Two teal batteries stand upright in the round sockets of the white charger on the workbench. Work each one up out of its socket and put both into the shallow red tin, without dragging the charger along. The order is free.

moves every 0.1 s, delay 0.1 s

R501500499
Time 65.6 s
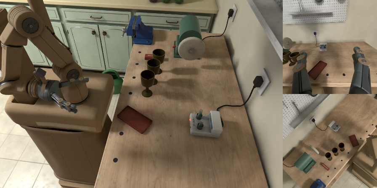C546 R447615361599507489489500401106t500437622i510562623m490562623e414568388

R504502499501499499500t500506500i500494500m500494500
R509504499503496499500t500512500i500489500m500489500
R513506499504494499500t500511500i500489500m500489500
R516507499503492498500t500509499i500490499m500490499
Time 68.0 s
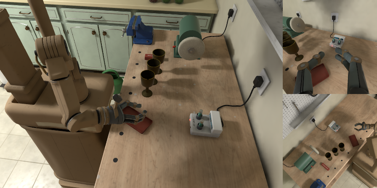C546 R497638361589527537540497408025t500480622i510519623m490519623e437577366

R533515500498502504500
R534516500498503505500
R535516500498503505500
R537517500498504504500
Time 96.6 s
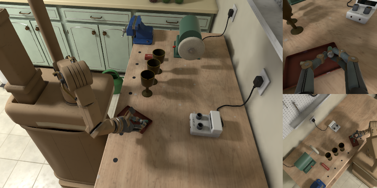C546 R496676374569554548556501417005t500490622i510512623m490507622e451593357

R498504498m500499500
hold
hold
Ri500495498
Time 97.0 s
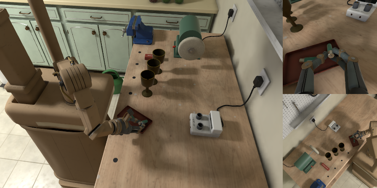C546 R495677373569554548556501417005t500490622i510512623m490506622e450594356

Ri500496499
Rt500501500i500499500
Rt500499500i500501500m500501500
Rt500498500i500501500m500502500
Rt500498500i500502500m500503500
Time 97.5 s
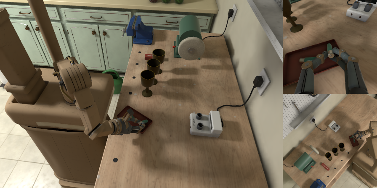C546 R495677373569554548556501417007t500489622i510513624m490506621e450594356

Rt500497500i500503500m500503500
Rt500494500i500506500m500507501
Rt500491500i500508499m500512501
Rt500492500i500506499
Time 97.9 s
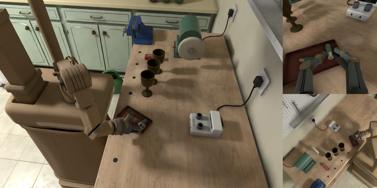C546 R495677373569554548556501417016t500484622i510517624m490512622e450594356

Ri500503500m500507501
hold
Rm500502500
R501499499
R501492499m500501500
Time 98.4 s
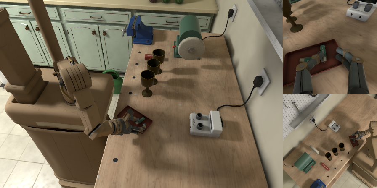C546 R495677373569554548556501417029t500478622i510522623m490521623e450594356

R500484499
R499475499
R497466498500500500500
R494459495
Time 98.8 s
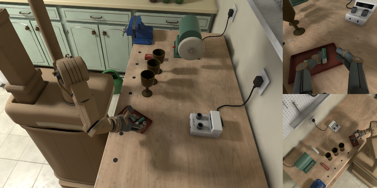C546 R495670373569554548556501417030t500478622i510522623m490521623e448588359

R492456493
R490459492
R489466491
R491476492
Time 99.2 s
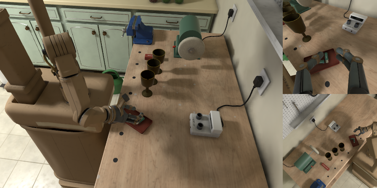C546 R491652371569555547556500417030t500478622i510522623m490521623e440576369

R494485495
R498493497
hold
hold
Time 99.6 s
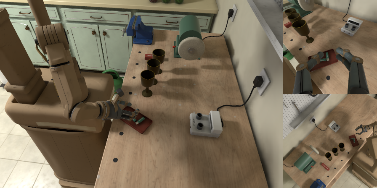C546 R488645368569555547556501417030t500478622i510522623m490521623e436573373

hold
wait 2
R502500499
hold
hold
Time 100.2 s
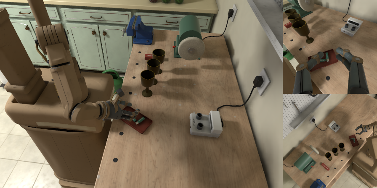C546 R488645368569554548556501417030t500478622i510522623m490521623e436573373

hold
hold
hold
hold
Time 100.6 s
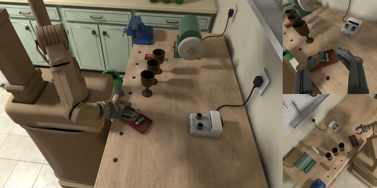C546 R488645368569554548556501417030t500478622i510522623m490521623e436573373

hold
hold
hold
hold
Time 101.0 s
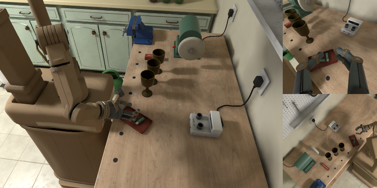C546 R488645368569554548556501417030t500478622i510522623m490521623e436573373

done
